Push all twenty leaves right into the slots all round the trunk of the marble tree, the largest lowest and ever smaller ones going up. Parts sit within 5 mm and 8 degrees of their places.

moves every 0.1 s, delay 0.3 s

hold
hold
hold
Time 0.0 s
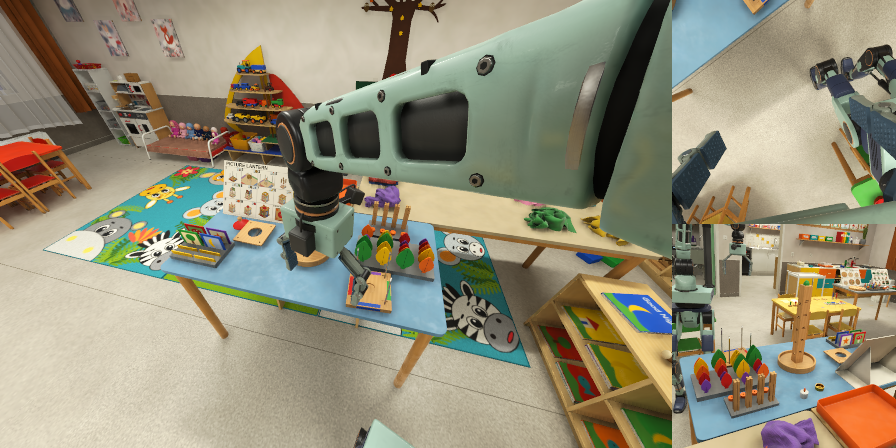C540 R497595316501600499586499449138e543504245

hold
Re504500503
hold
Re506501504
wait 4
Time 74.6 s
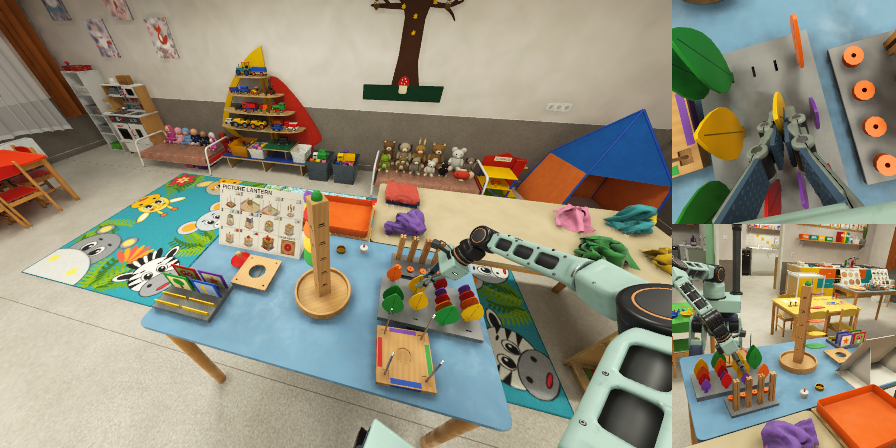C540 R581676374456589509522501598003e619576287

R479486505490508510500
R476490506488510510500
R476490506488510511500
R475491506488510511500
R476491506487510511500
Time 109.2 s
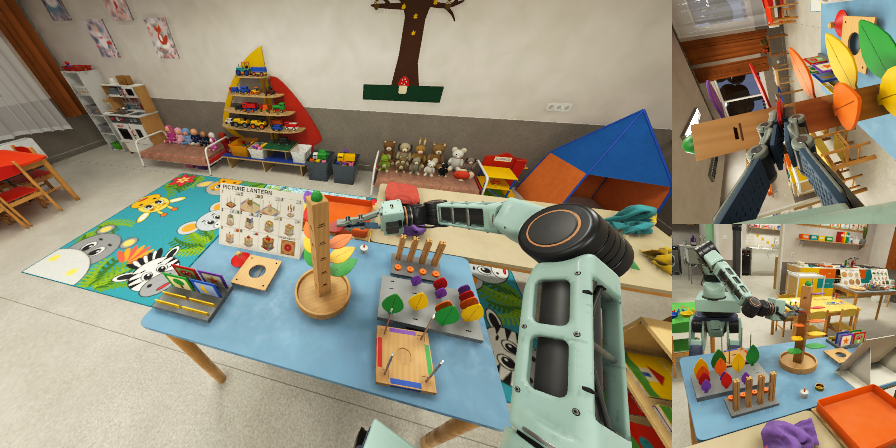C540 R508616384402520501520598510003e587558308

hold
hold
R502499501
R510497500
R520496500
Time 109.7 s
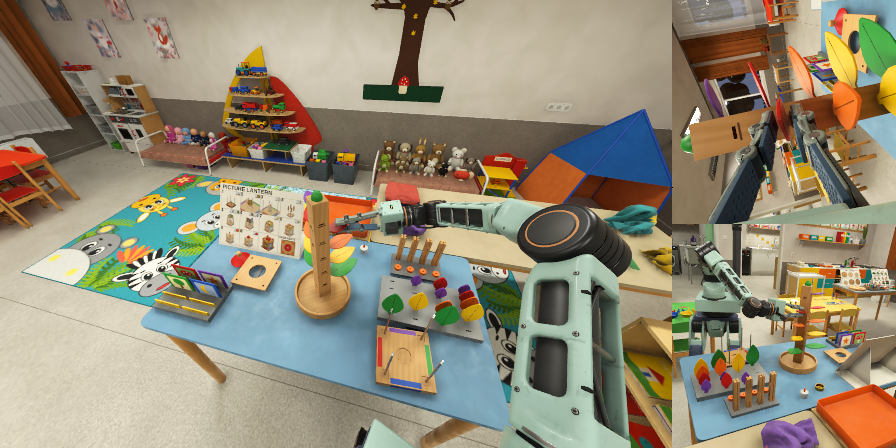C540 R508617384402520501520598510020e587559308

R527497499502500499500
R529500499504498497500
R530507498508496494500
R527516497511495492500
R526522497512494491500
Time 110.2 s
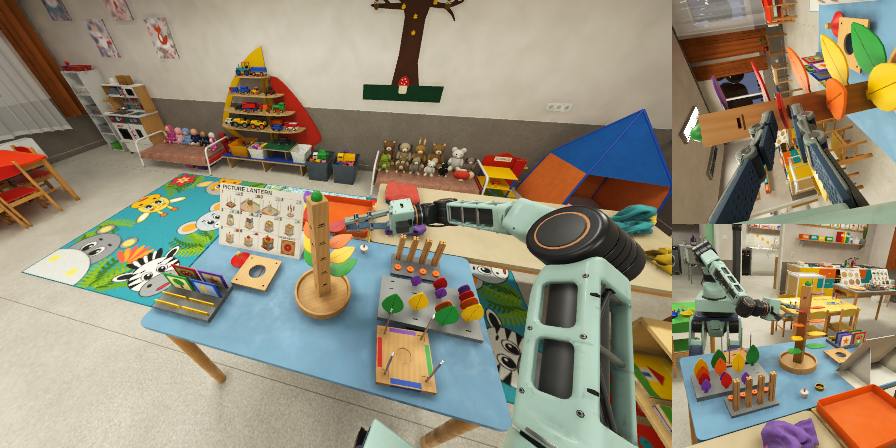C540 R519615384402522500522597513020e590559306

R526524498513493490500
R526525499513493490500
R525525498513493490494
R525525498513493489500
R526524499513493489500
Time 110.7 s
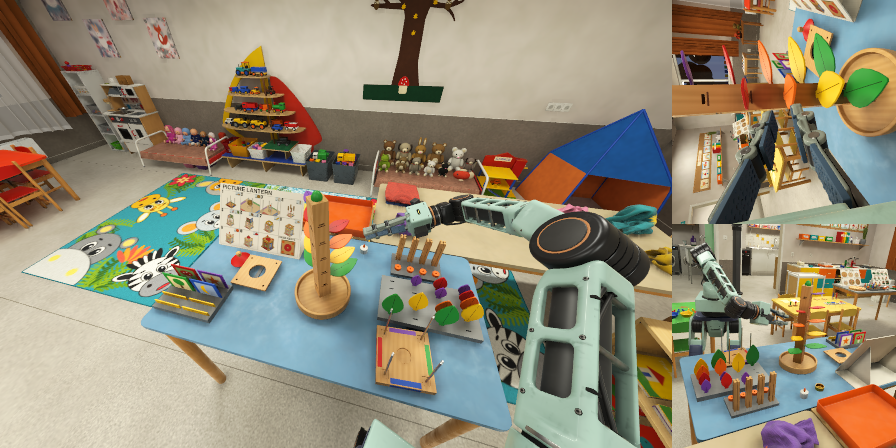C540 R533627383408538496534586538020e592562306

R526524499512493489500
R526524499512493489500
R526524499513492489500
R526523499513492489500
R527523499512492489500
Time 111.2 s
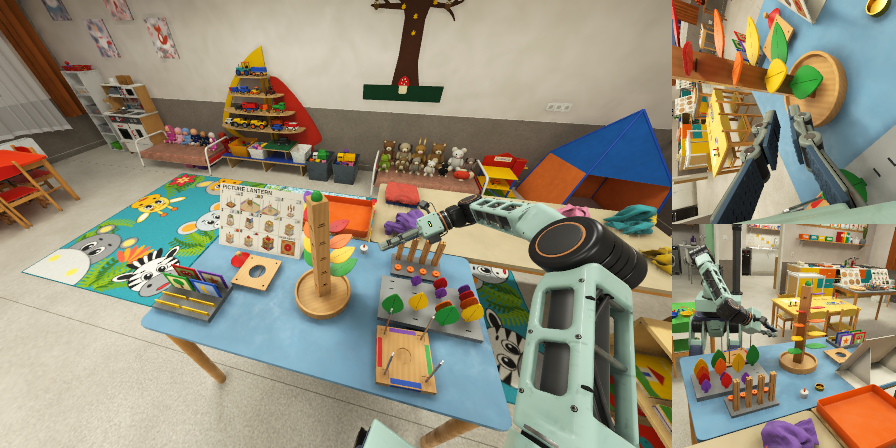C540 R547640382417556495542567562014e593563306

R527523499511492489500
R527523499511492489500
R527523500512491489500
R528522500512491489500
R528522499511491489500
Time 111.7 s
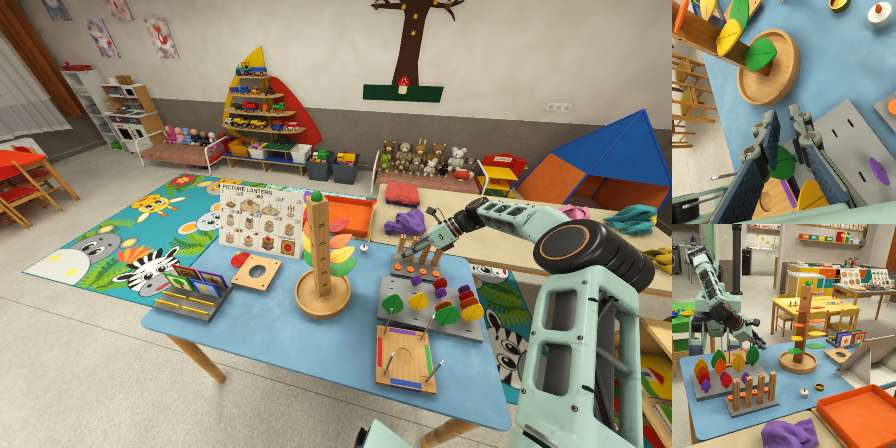C540 R561651381429570497541545579014e595564305

R529522499511491489500
R528521500511491489500
R528521500511492489500
R527520500510492490500
R521515500508493492500
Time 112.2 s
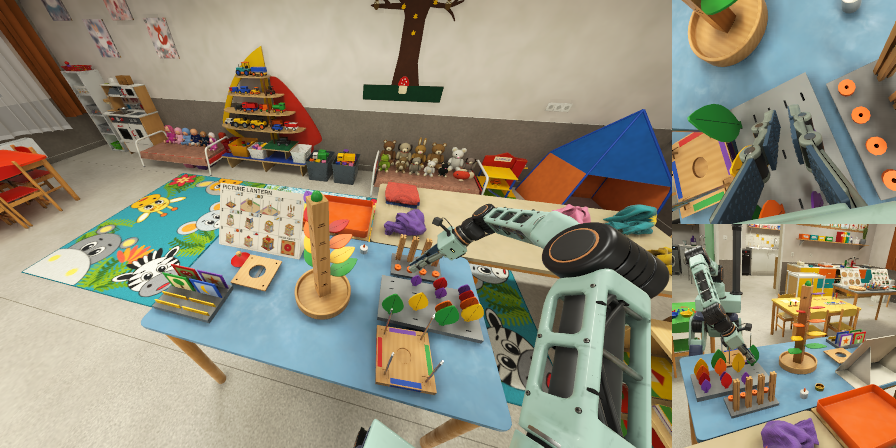C540 R576664381444583503532518593014e597564304

R515511500506495494500
R508505500503498496500
hold
hold
hold
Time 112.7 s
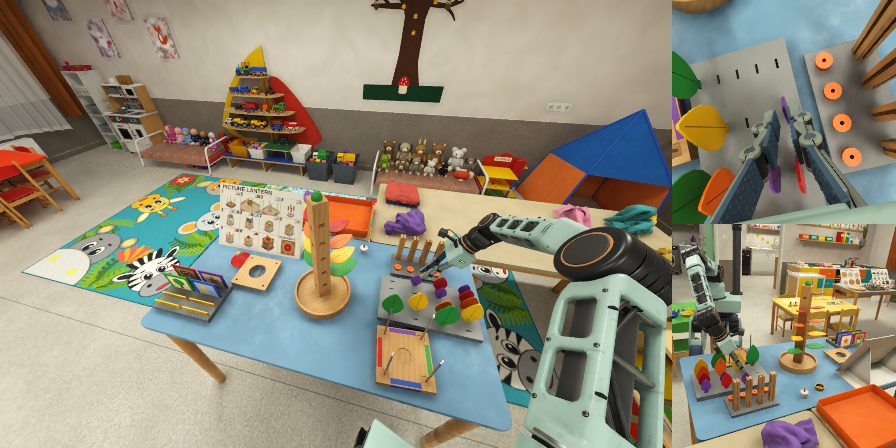C540 R588672381456589510521500598014e600564301

hold
R498507501
R495514501499501500500
R492519501
R491519502
R491517502
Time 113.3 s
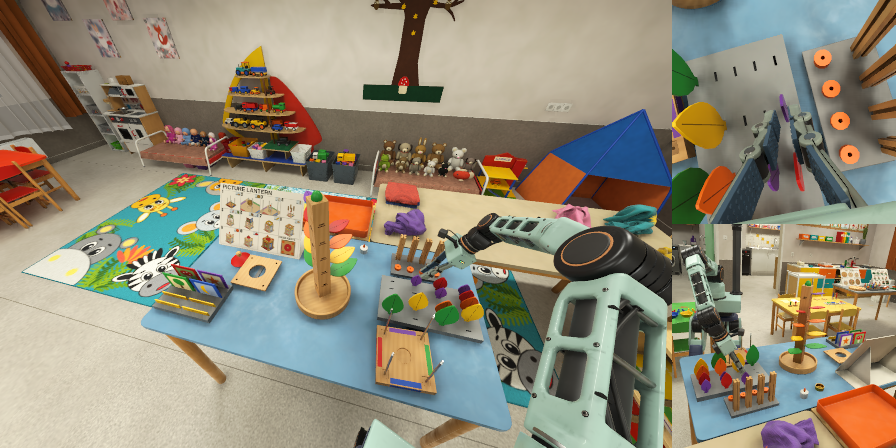C540 R587673381456589510521500598014e600564302

R493513502
R497506501
R499502500
hold
R500500500500500500486
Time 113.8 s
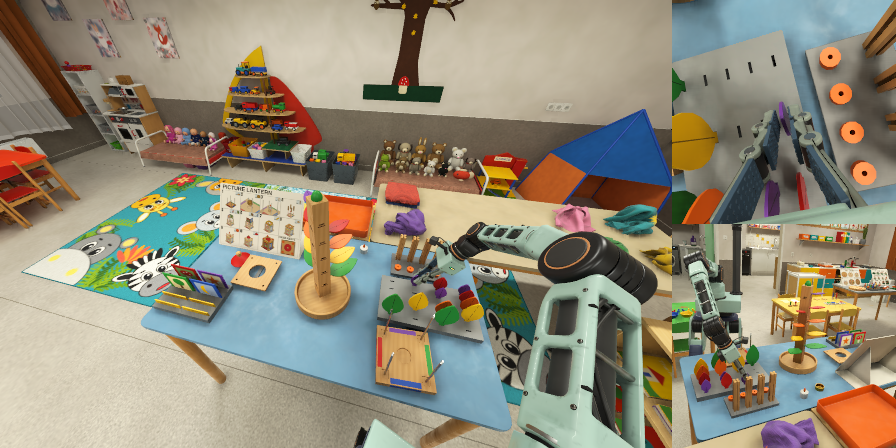C540 R583682382456589509522501598014e599569305

hold
hold
hold
hold
hold
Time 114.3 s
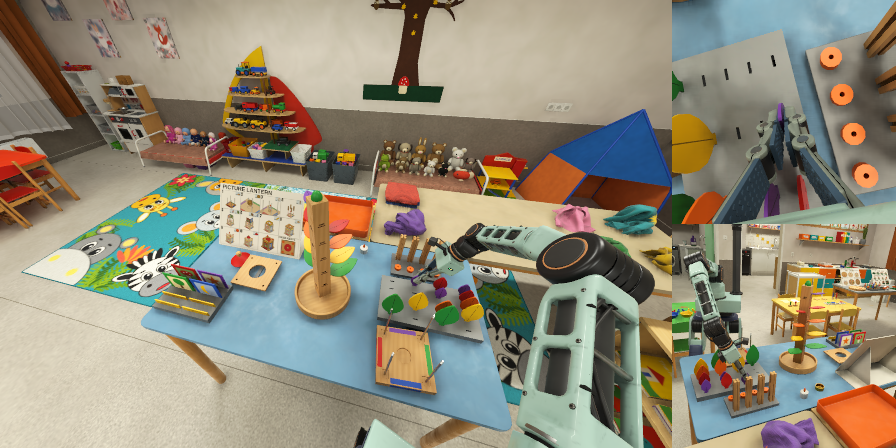C540 R583683382456589509522500598003e599570305

R500499500
R500491500
R499482500
R495474499498502502500
R489469499495504505500
R481466499491507508500
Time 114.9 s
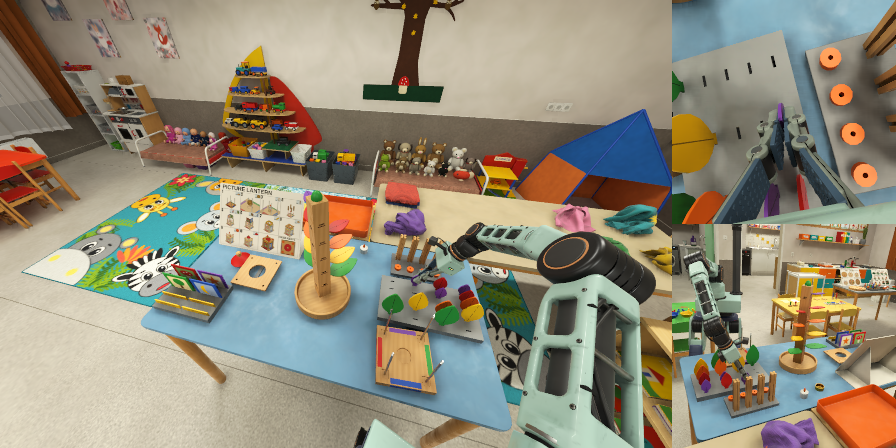C540 R583681382456589509522500598003e599569304

R475465498488509510500
R472465498487509511500
R472466498488509511500
R472466498487509512500
R473466498487509512500
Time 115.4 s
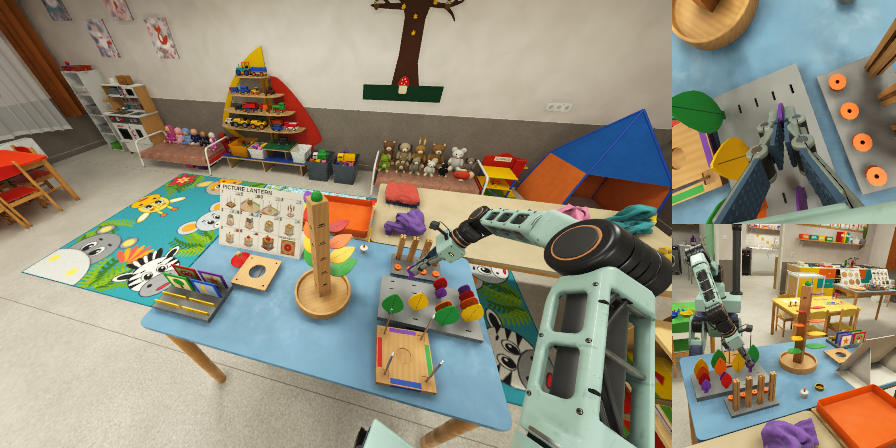C540 R575665382448585504531515594003e596561303

R474467500487509512500
R474468499487509511500
R473467500487509511500
R473466500488509512500
R474467501487508512500
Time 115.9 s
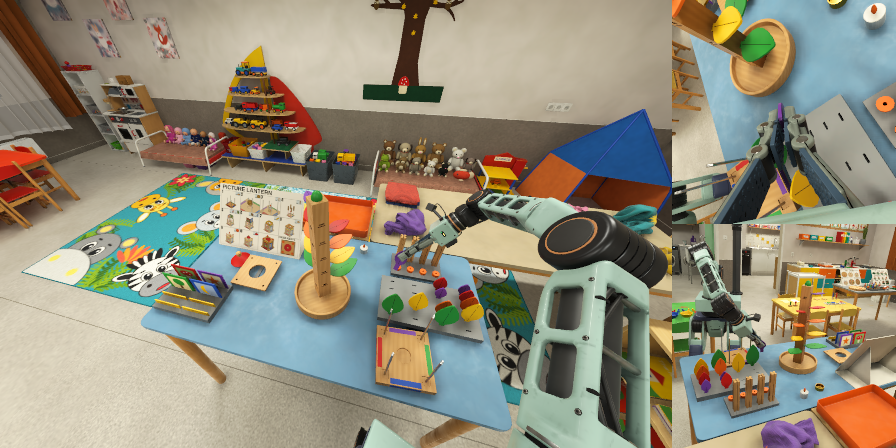C540 R559644381431572495542546578003e592559305

R476468501487508511500
R475467502487508511500
R475467502487508512500
R475468503487508512500
R474468505487508511500
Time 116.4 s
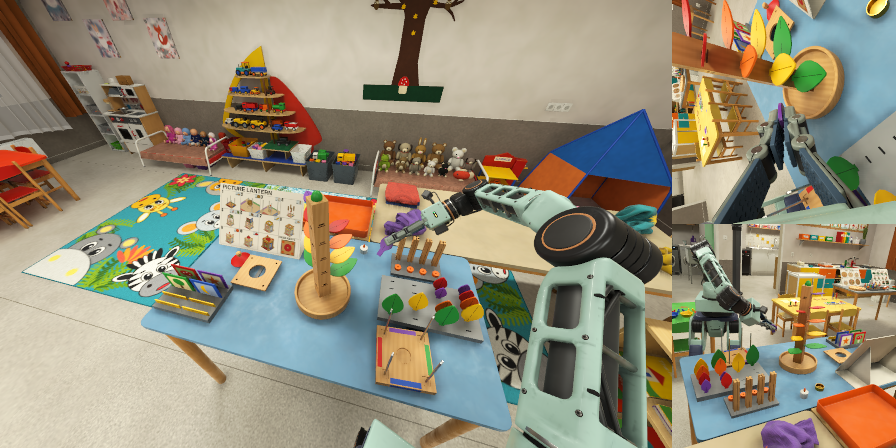C540 R545626381417555492542571557003e591557305

R473468506487508511500
R472469508487508511500e493494501
R471470512487508512500
R470472513488508511500
R476478512491507509500
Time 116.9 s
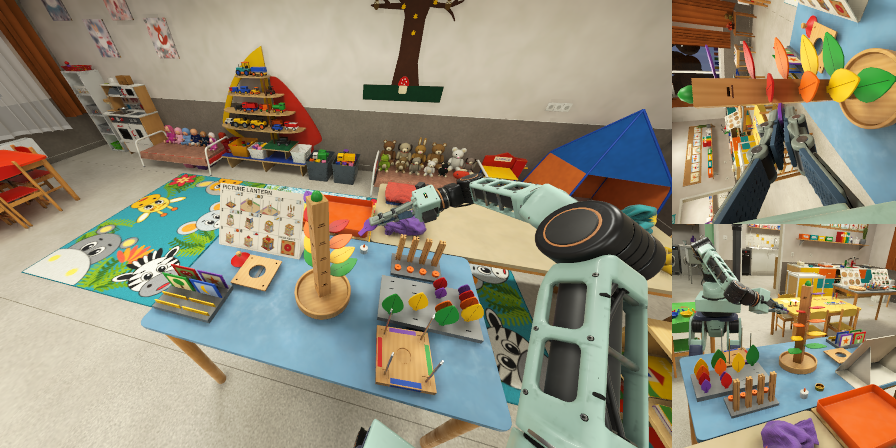C540 R532610383407537494533588533003e589555304

R483484508493505506500
R491492504
R497498501
hold
hold
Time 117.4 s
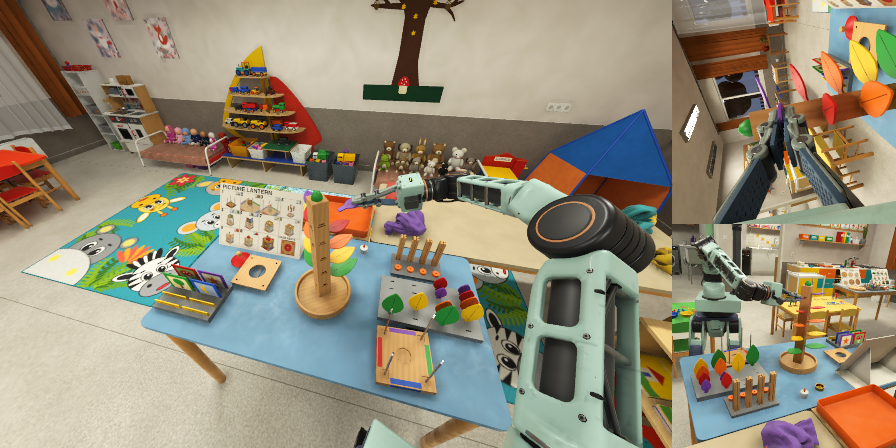C540 R518597389402521501521597511003e586553305

hold
R496501498
R491502496500500501500
R488502495
R488502494
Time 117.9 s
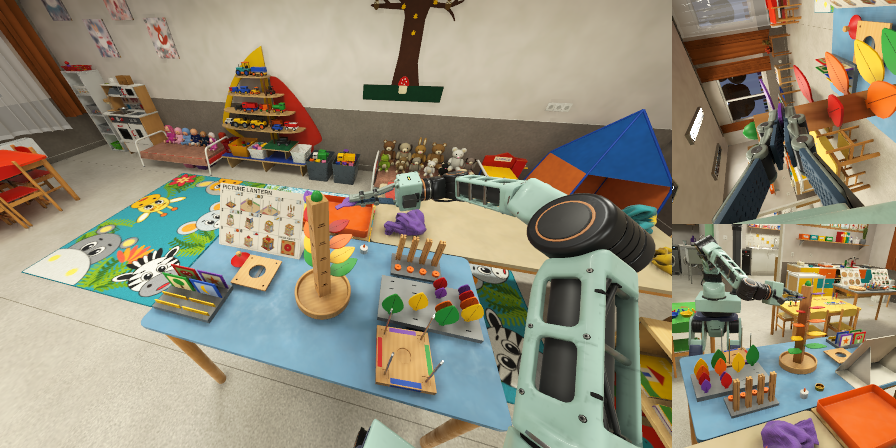C540 R517596389402520501520597510003e586553305

R490502495
R492502496
R493502496
R492502496
R493502496
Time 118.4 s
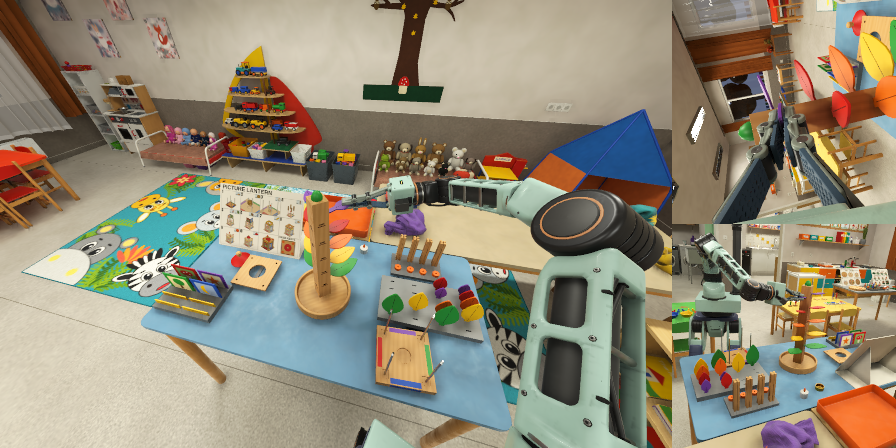C540 R511598386402519501519598510003e585550304

R493502496
R494502497
R495501498500499499500
R497501499
hold
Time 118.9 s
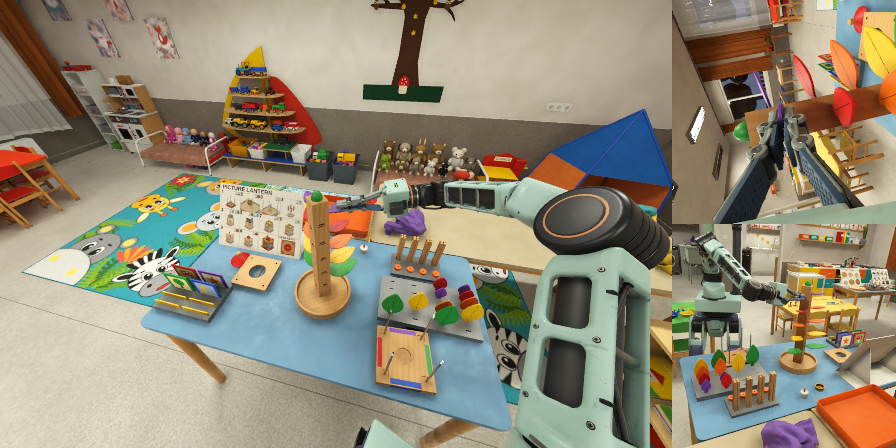C540 R507599384402519501519598510003e585549304

hold
R500500500500500500514
hold
R500500500
hold
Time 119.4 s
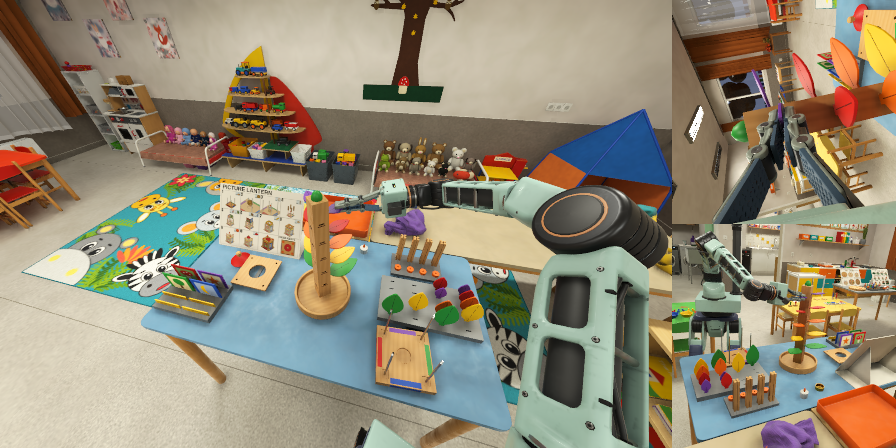C540 R507599384402519501519598510006e584549304

R502500500
R511498500
R520496499
R521495498500500498500
R516496496501498495500
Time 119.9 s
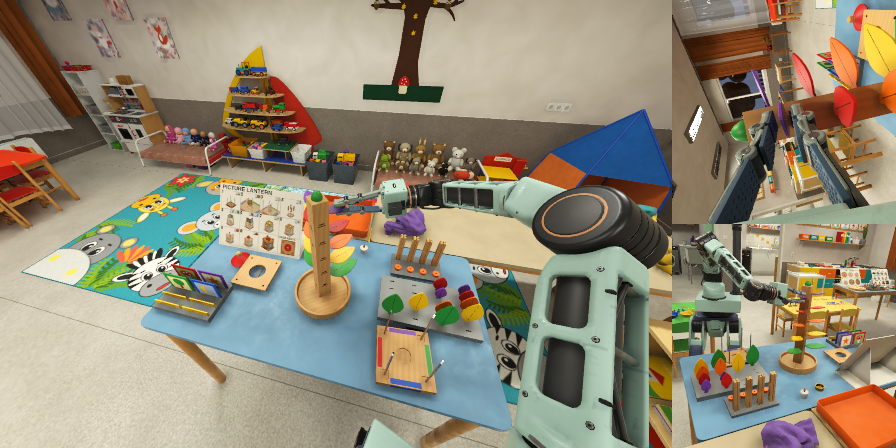C540 R509598384402519500519598510020e585549303

R508497494502496489500
R502498491502495485500
R498497489502495483500
R497497488502494482500
R496497488503494481500
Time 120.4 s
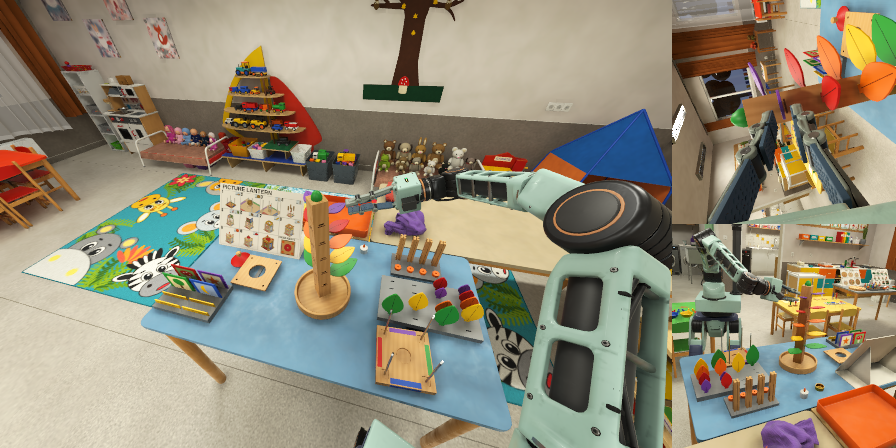C540 R516596381406533497533594514020e583543300

R495498488503494481500
R495497488502494481500
R495496488502494482540
R493496488503495482540
R492496488503495481540
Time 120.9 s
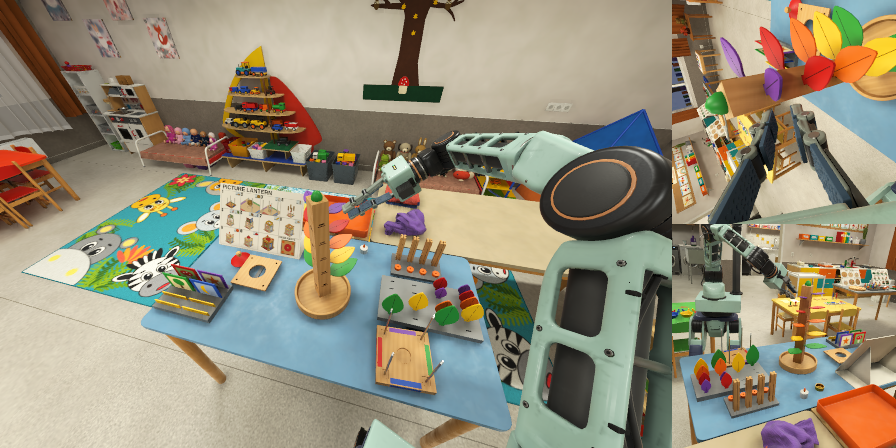C540 R514595375421561491558578522020e574533297

R490496490503495481540
R488495492503495481535
R485495494504496482500
R483495495505496482500
R483495495505496481500
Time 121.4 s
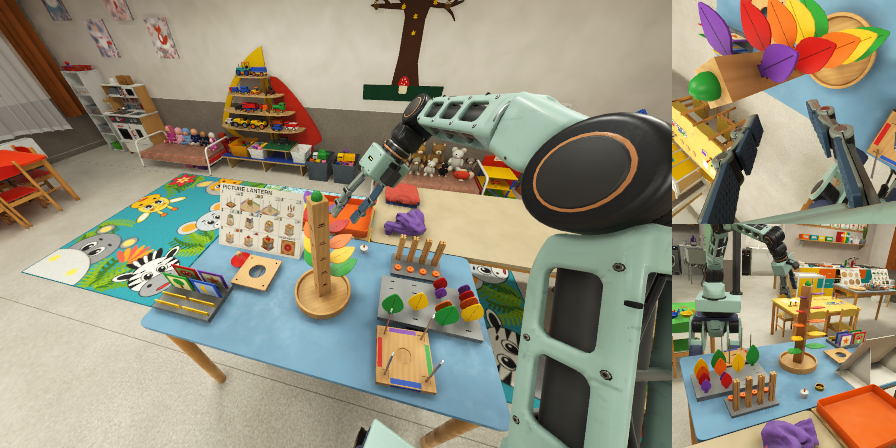C540 R509592369451587488580550533071e557523290

R483495494505497481500
R483495493505497482500
R484494493505497483500
R488496494504498487500
R491498495503498491500
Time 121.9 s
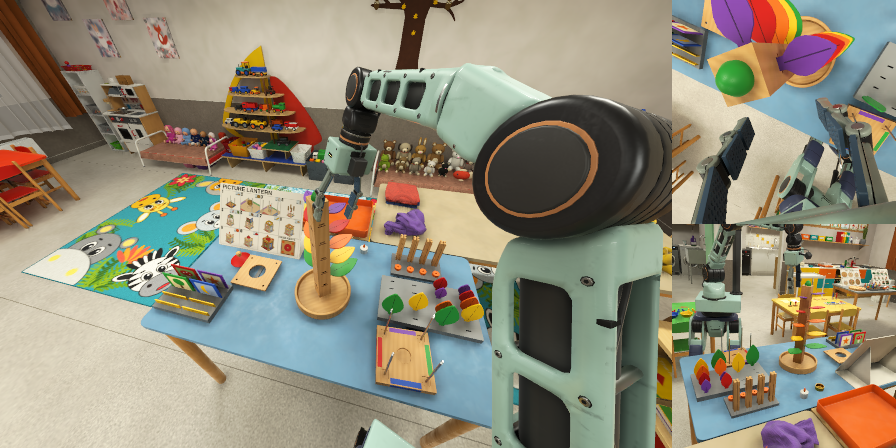C540 R501590366481598494589519542078e545520288

R496499498502499495500
hold
R500500500
hold
R500500501
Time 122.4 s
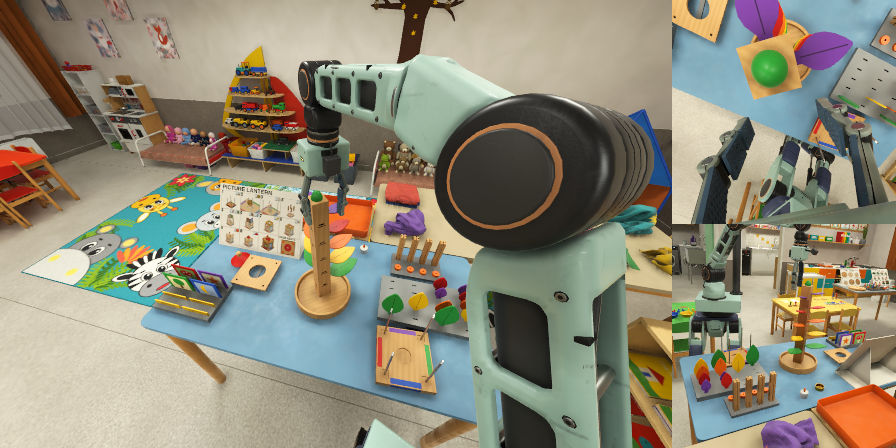C540 R496588364500600500589500545078e536520285

R498502507
R496505514
R492509521
R489510525
R489509523
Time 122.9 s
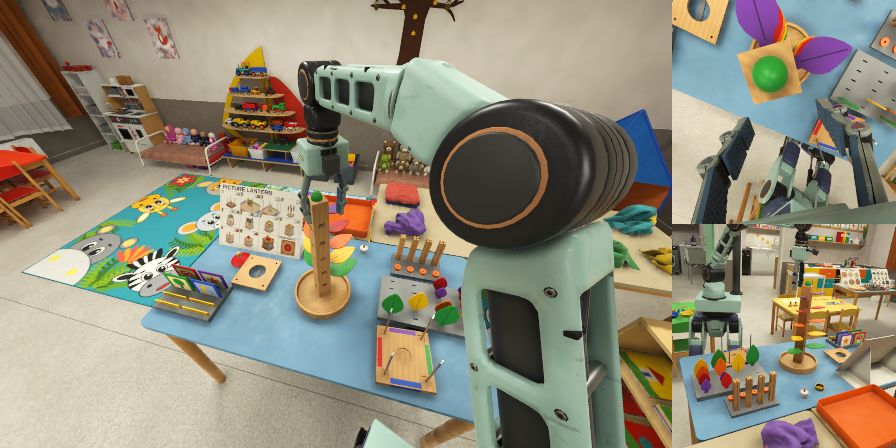C540 R495589367500600500589500545078e535522288

R492507517
R496503509500500500500
hold
hold
R500500499500500500460
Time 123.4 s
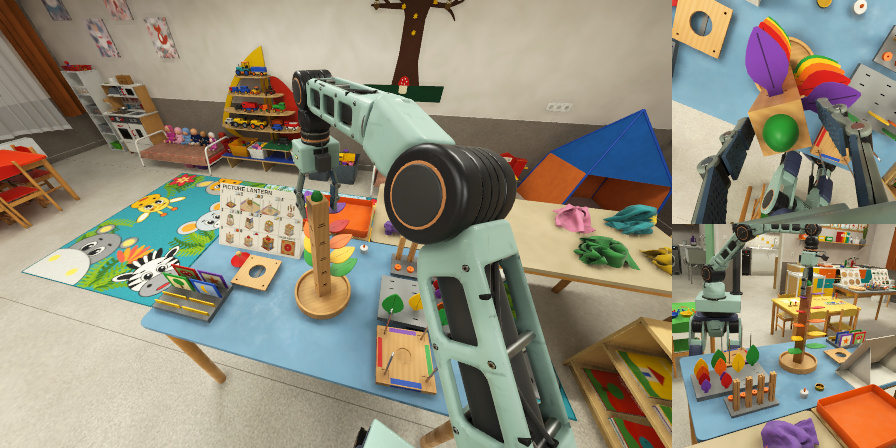C540 R491593377500600499589500545078e530531298

R500500500500500500460
R500500500500500500460
hold
hold
hold
R500500500500500500460
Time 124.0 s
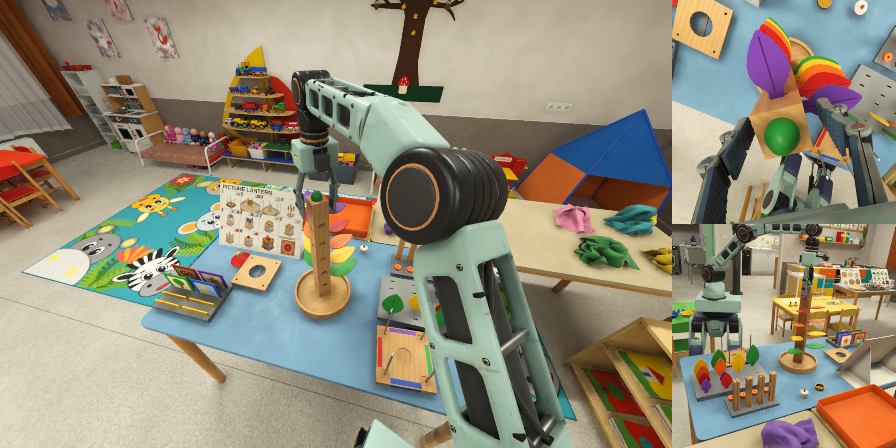C540 R491593377500600499589500545078e529532299

R500500500500500500460
R500500500500500500460
R500500500500500500490
R500500500500500500490
R500498500500497500490
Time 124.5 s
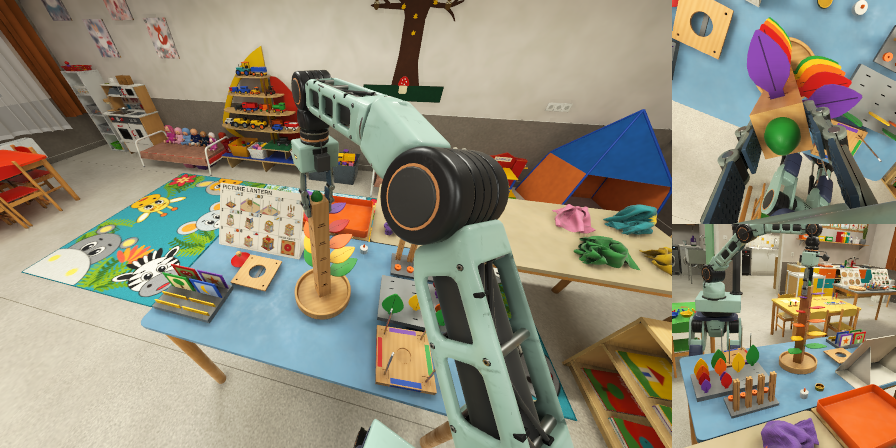C540 R491593377500600499589500545048e529532299

R500495500500492500500
R500495500501484500500
R500495500501479500500
R500495499501475500500
R500495499500472500500
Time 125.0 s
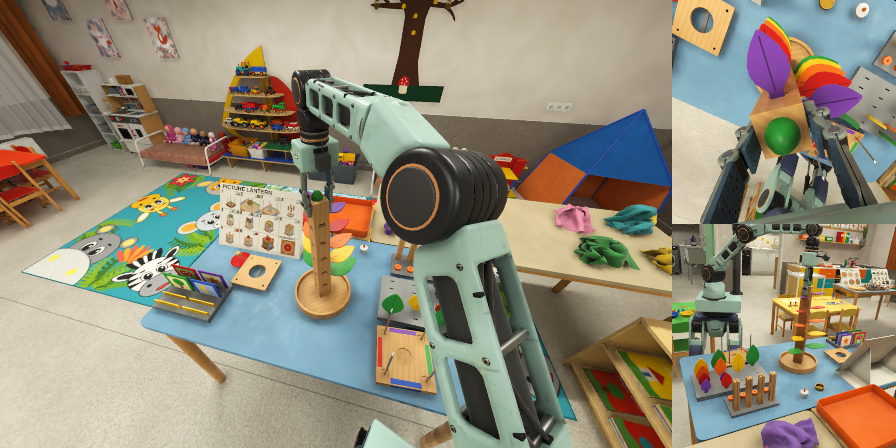C541 R491593377500600499584500554048e530532298

R499495499500470500500
R501495499500470500500
R500496500501470501500
R500496499501470500500
R500496499501470500500
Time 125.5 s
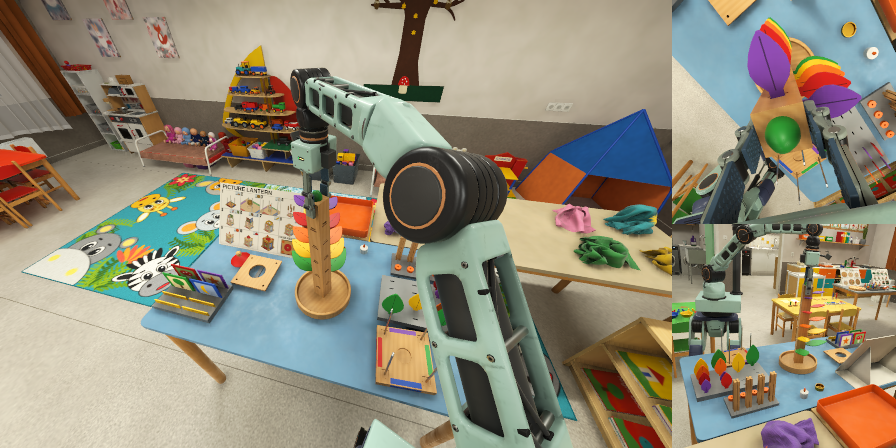C541 R491592377500600499549501587047e531533300

R499497498500470500500
R500497499501473500500
R500497499500477500500
R500499499500483500500
R500500500500488500500
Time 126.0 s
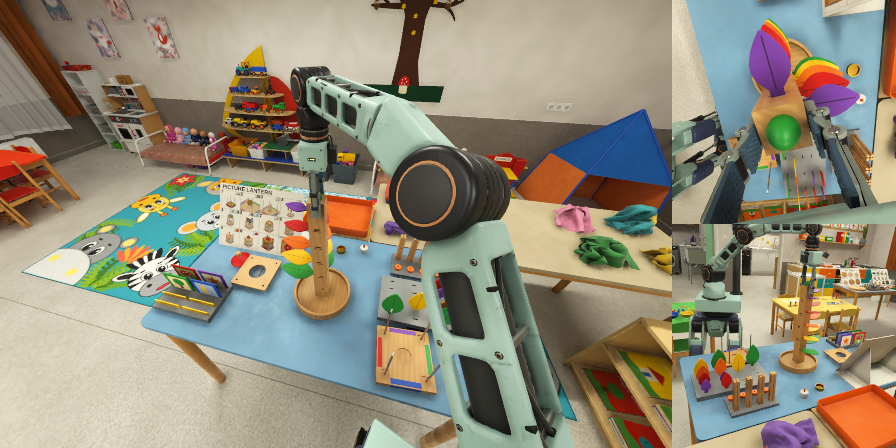C541 R491591377500600500499500600048e532533300

R500501499500493500500
hold
hold
R500501499500498500530
hold
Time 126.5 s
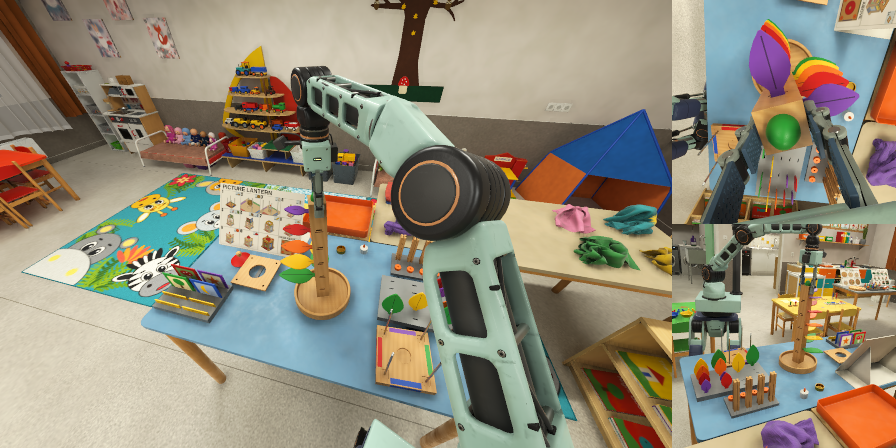C540 R491591377500600500482500598048e533534301

R500500500500498500500
hold
hold
hold
R502500500
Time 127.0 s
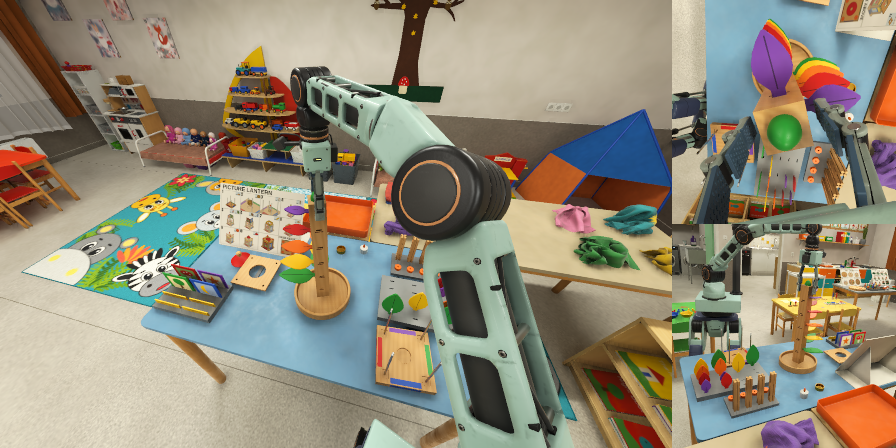C540 R491591377500600500481500598078e533534301

R509498502
R517495503
R522498502500501500500
R524506500500502501500
R528519496499504502500
R534530491499505502500
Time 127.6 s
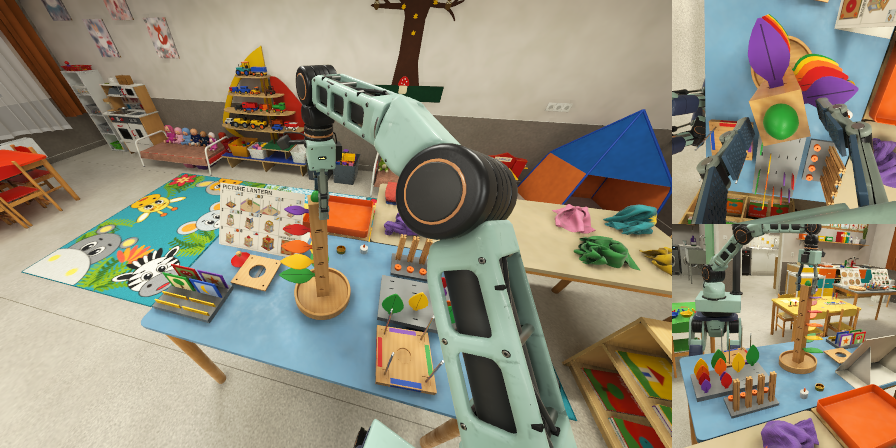C540 R496590378500600500481500598078e536532300

R537536487499506502500
R536537485499507503500
R536539484500507503500
R536539484500506503460
R535539484500507503460
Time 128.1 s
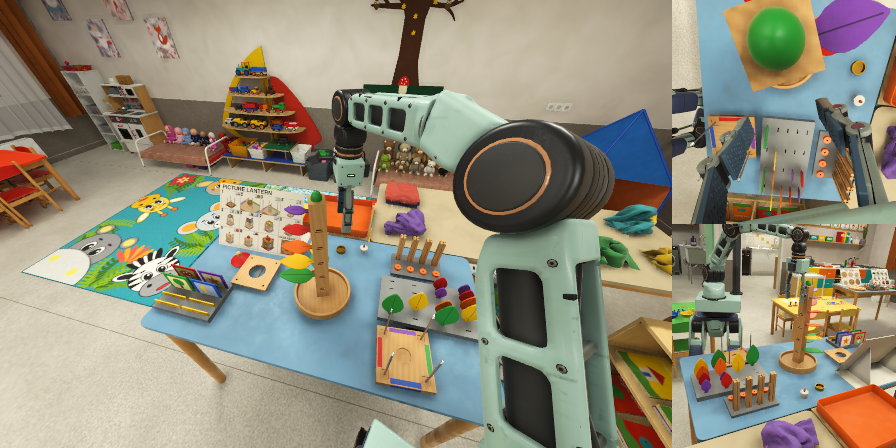C540 R513604374496600498489501599078e550524293

R536540484500507503460
R535539484500507503460
R535540484500507503460
R533541484500507503467
R533541484500507502500
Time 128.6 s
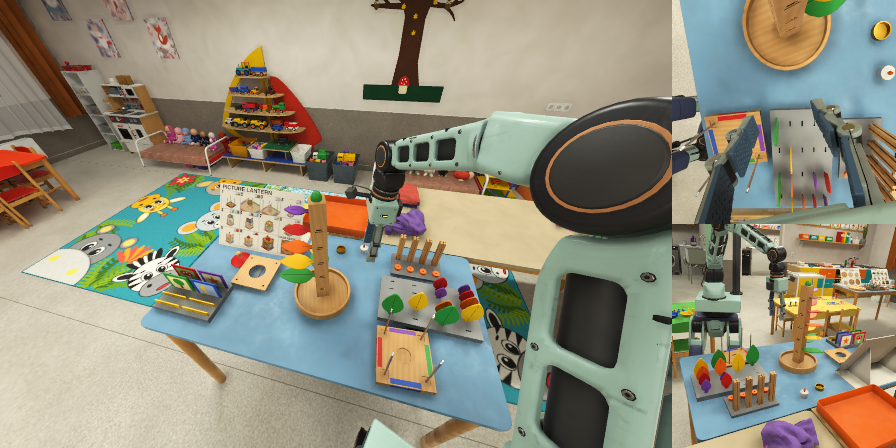C540 R530624366490600499501501600060e559521287

R533540484501507501500
R531539484501506501500
R524531488501505501500
R518521492500504500500
R509511495
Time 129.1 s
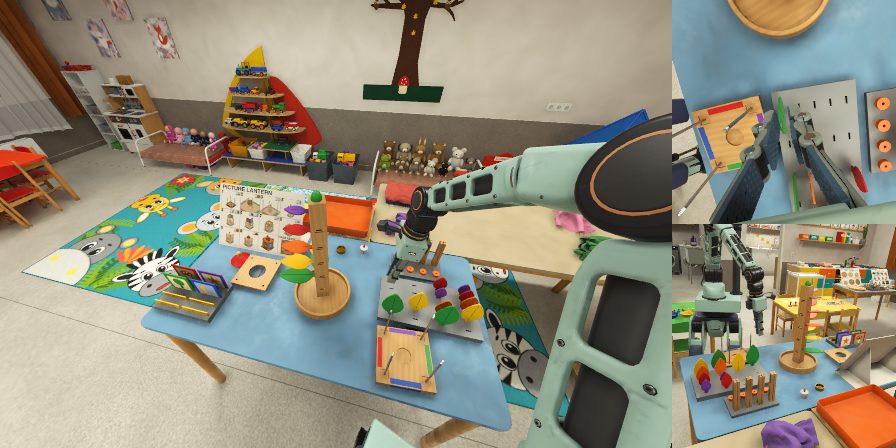C540 R549646357485599502514501599014e569523286

R502503498
R500500500
hold
R500502500
R497510499500502500500
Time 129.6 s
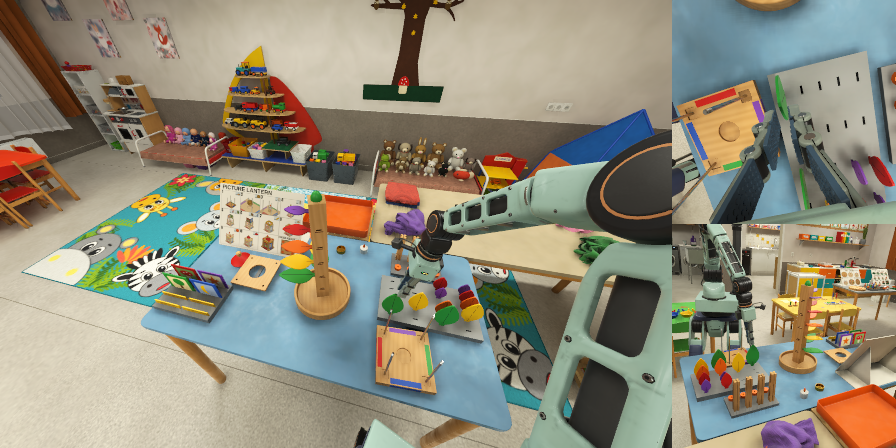C540 R557656353485599503519500598014e574526288

R495521499500503499500
R494532500
R493538502
R495533501
R497523501
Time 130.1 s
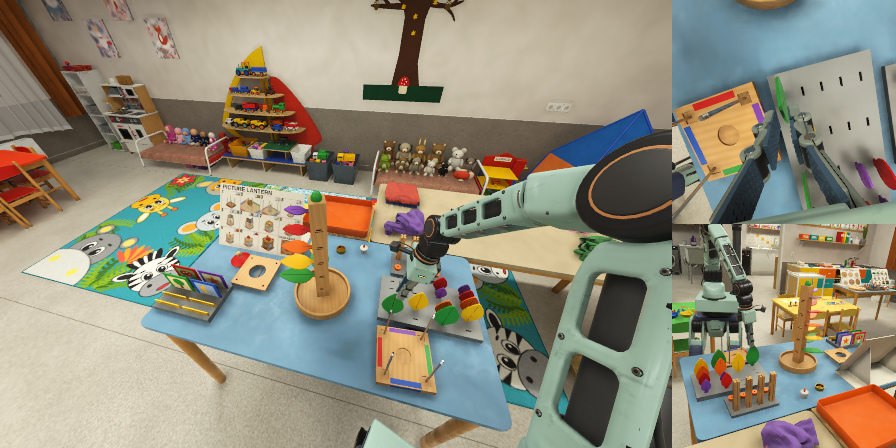C540 R555663352486599503522500598014e574530292

R499511500
hold
hold
R500499500500500500486
hold
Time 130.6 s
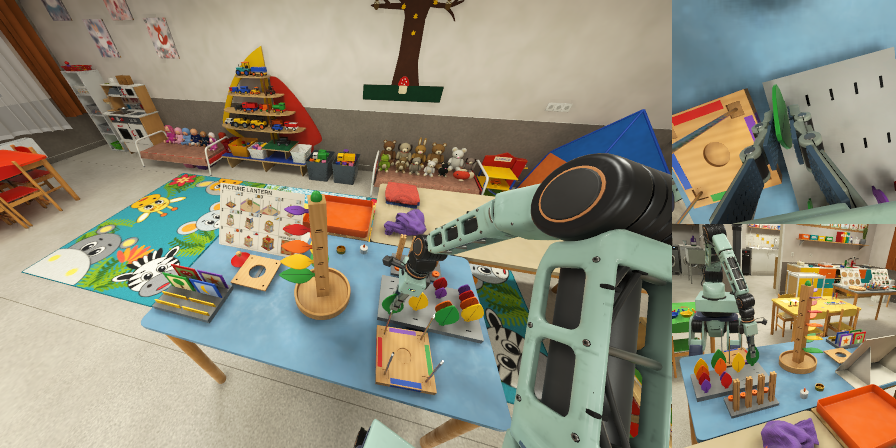C540 R553676353486599503522500598014e574536299

hold
hold
hold
hold
hold
hold
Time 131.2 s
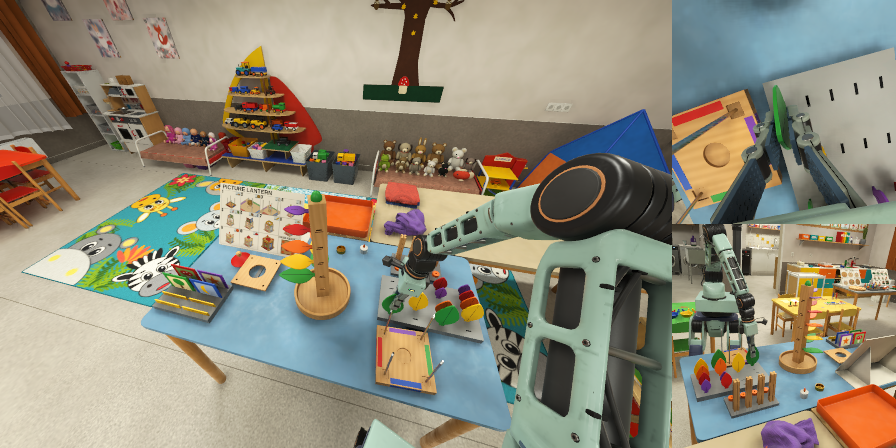C540 R553676353486599503522500598004e574536299

R500499500
R500491500
R500483500500501501500
R498481502499502502500
R497484504496504504500
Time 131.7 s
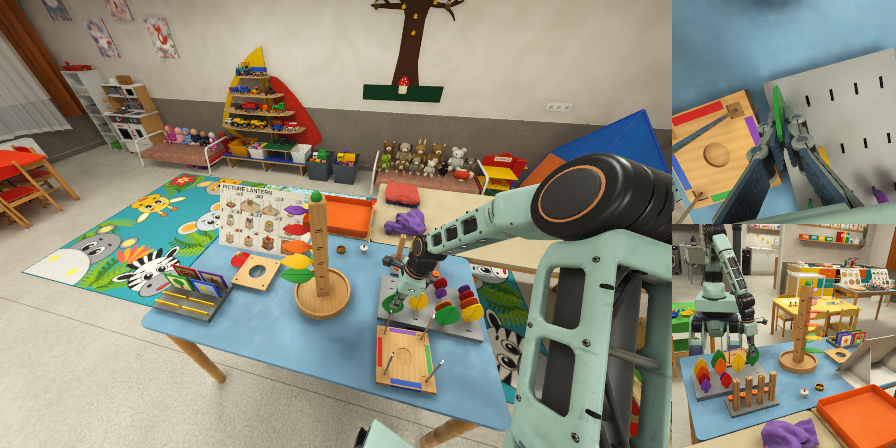C540 R553675353486599503522500598003e574536298

R495490507493507507500
R492495509491510510500
R491498511490511511500
R491499511490511512500
R491500511490511512500
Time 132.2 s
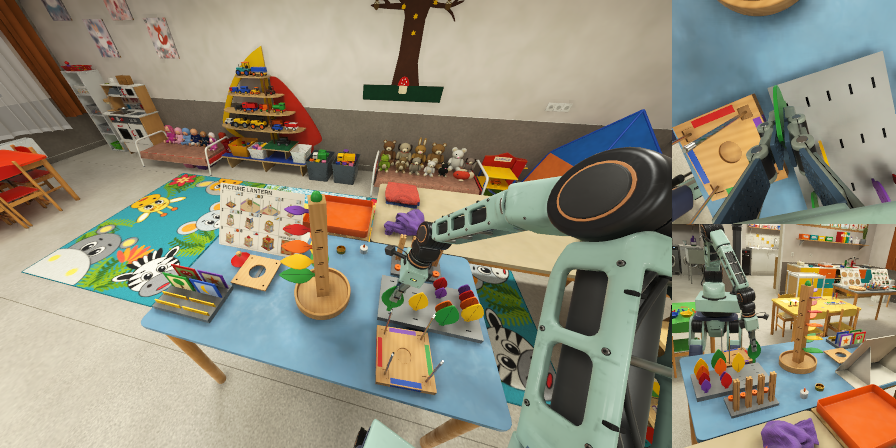C540 R552667354480598499528507596003e576534296

R492500511490512512500
R492500511490512512500
R492500511490511512500
R492500511490511512500
R492500512490511512500
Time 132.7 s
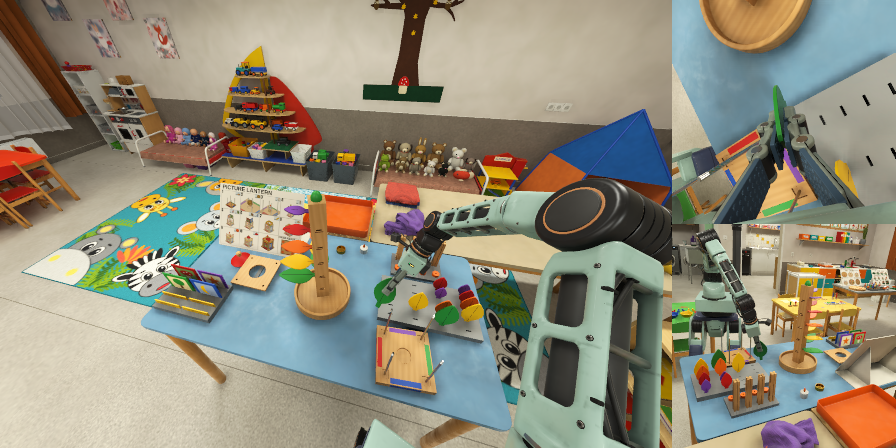C540 R547666360458590486544533584003e583546303

R492500512490511512500
R492500512490511512500
R492500512490512513500
R493501512490512513500
R493502512490511512500
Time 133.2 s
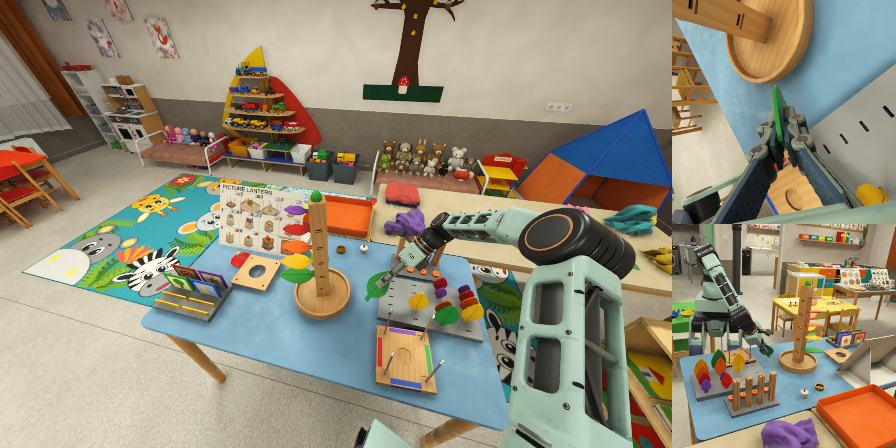C540 R542666366437575481549558565003e589562308

R492502513490511512500
R492503513490511512500
R492503514490511512500
R492503514490511513500
R493504514490511513500
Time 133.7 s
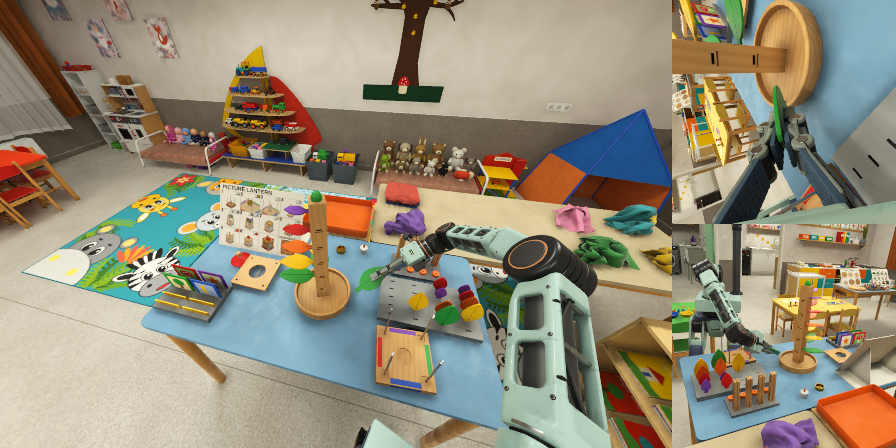C540 R538667374417553484544581538003e593583312

R493504514490511512500
R493503514490510511500
R495503511492508510500
R497502508495506507500
R498501504497503504500
